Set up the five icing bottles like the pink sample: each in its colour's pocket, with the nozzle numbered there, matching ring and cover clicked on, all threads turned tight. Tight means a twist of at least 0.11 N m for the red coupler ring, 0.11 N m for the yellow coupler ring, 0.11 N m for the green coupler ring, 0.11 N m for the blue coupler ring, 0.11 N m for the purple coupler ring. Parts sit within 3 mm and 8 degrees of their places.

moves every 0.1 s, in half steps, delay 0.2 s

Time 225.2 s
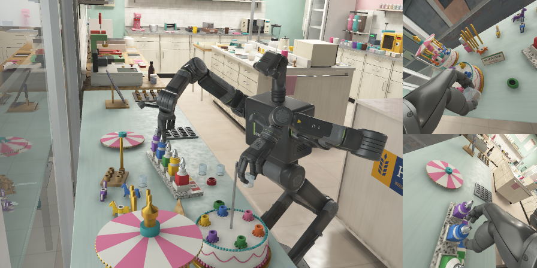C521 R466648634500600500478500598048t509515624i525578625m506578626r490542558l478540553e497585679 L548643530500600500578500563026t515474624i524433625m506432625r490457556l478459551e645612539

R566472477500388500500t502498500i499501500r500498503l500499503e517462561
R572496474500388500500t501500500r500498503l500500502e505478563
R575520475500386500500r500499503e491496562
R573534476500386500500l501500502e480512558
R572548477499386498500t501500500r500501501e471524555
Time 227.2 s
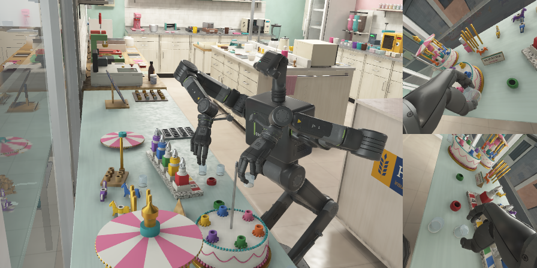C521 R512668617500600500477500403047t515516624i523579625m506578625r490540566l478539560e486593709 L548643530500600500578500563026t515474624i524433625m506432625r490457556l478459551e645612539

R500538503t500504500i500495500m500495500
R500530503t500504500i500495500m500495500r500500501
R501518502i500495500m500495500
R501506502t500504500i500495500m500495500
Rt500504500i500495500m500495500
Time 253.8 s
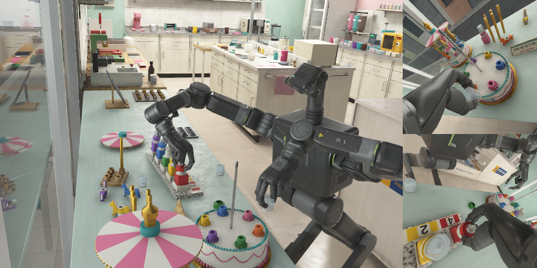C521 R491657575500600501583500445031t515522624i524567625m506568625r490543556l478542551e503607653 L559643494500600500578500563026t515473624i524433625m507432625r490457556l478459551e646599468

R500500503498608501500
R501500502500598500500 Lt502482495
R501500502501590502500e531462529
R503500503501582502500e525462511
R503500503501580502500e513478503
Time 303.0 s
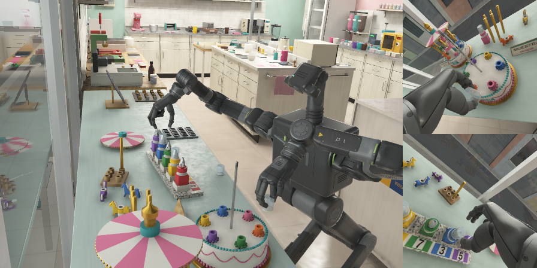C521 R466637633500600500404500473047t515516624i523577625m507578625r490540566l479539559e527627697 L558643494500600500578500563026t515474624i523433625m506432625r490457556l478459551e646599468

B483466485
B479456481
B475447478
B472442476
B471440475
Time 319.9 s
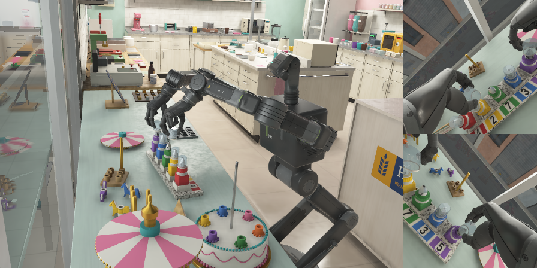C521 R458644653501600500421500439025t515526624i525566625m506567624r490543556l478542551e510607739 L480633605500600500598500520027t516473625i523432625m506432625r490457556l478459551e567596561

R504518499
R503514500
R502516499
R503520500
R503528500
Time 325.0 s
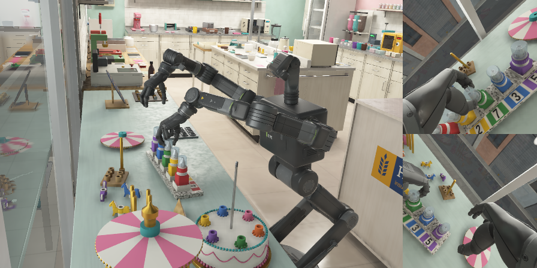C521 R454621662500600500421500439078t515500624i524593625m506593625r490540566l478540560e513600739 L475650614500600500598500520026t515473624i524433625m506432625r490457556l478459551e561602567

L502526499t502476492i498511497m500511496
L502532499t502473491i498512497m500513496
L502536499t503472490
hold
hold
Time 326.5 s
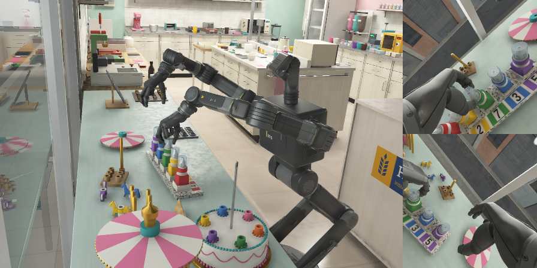C521 R454621662500600500421500439078t515500624i524593625m506593625r490540566l478540560e513599739 L475648614500600500598500520026t515473624i524432625m506432625r490457556l478459551e561601568

hold
hold
L504508499t502479493i498510497m500511496
L504518499t501484495i499508498m500508497
L504516499t500494499i500503499m500503499
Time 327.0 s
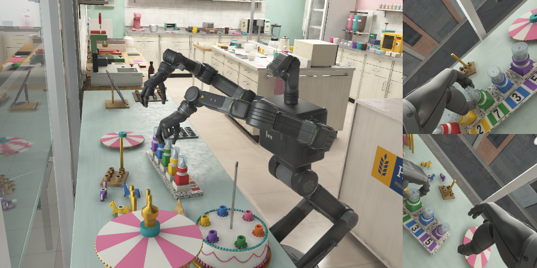C521 R454621662500600500421500439078t515500624i524593625m506593625r490540566l478540560e513600739 L475648614500600500598500520026t515473624i524432625m506432625r490457556l478459551e561601568

L502506499t500501500i500499500m500499500
Li500498500m500498500
L503498500m500499500
L504468499t501500500i500499500m500499500
L509436495t500503500i500496500m500496500
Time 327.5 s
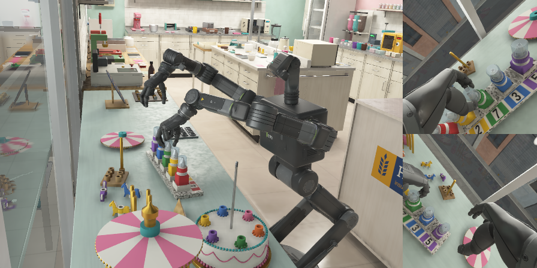C521 R454621662500600500421500439078t515500624i524593625m506593625r490540566l478540560e513600739 L475651614500600500598500520030t515475624i524431625m506430625r490457556l478459551e560602567

L535420471t500511500i500490500m500490500r500502504l500500503
L569430443t500516500i500485500m500485500r500501504l500501503e557460443
L596446418t500517500i500483500m500483500r500502507l501502506e579468414
L611460408t500515500i500486500m500486500l500501504e593480405
L614470406t500509500r500500503l500500503e599496406
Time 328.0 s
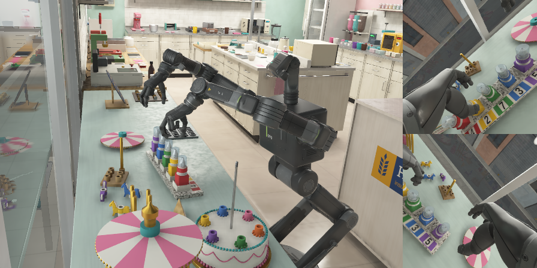C521 R454621662500600500421500439078t515500624i524593625m506593625r490540566l478540560e513600739 L483637607499600500598501520055t515488624i524418625m506417625r490458559l478459553e566597562

L617470406r500500502l500500502e606498415
L615470407r500500502e611508421
L615470407e616514430
L614472406r500500501l501500501e617526437
L614470406e619528449
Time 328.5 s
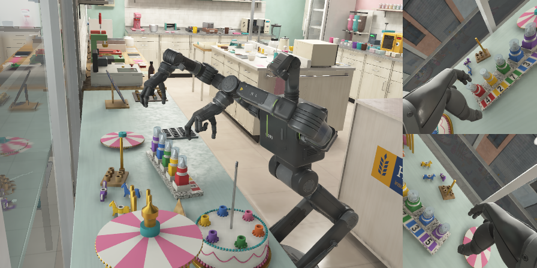C521 R454621662500600500421500439078t515500624i524593625m506593625r490540566l478540560e513599739 L511629584499600500598501520078t515500624i524407625m506406625r490459565l478460558e592594540

L616470405e622536456
L615470407e618540467
L614472409e610546477
L606474412e599546485
L582490433e576542492
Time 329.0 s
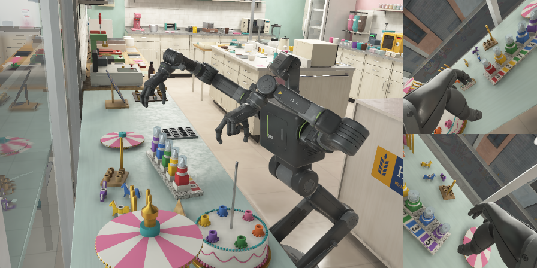C521 R454621662500600500421500439078t515500624i524593625m506593625r490540566l478540560e513600739 L539622561499600500598501520078t515500624i524407625m506406625r490459566l479460559e622602527

L558504454e554534497
L529510479
hold
hold
hold
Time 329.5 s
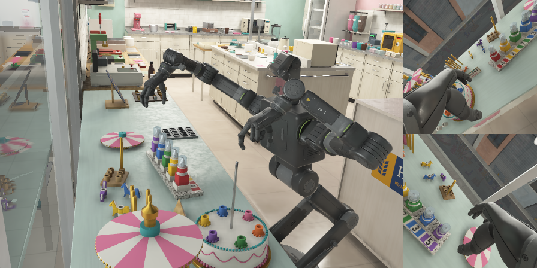C521 R454621662500600500421500439078t515500624i524593625m506593625r490540566l478540560e513600739 L554621548499600500598501520078t515500624i524407625m506406625r490459566l479460559e640612525

hold
L503498500
hold
hold
hold
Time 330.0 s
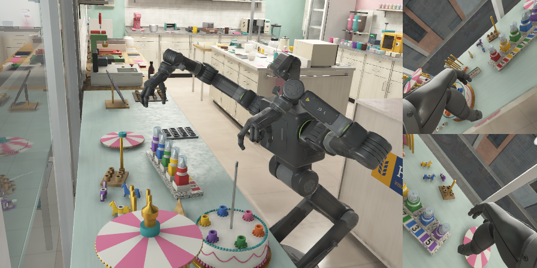C521 R454621662500600500421500439078t515500624i524593625m506593625r490540566l478540560e513600739 L554621548500600500598500520078t515500624i524407625m506406625r490459566l479460559e640612525

hold
hold
hold
hold
hold
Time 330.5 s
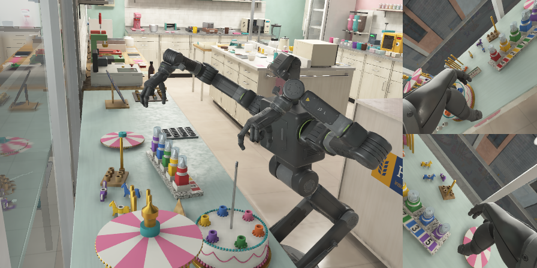C521 R454621662500600500421500439078t515500624i524593625m506593625r490540566l478540560e513600739 L554621548500600500598500520078t515500624i524407625m506406625r490459566l479460559e640612525

done
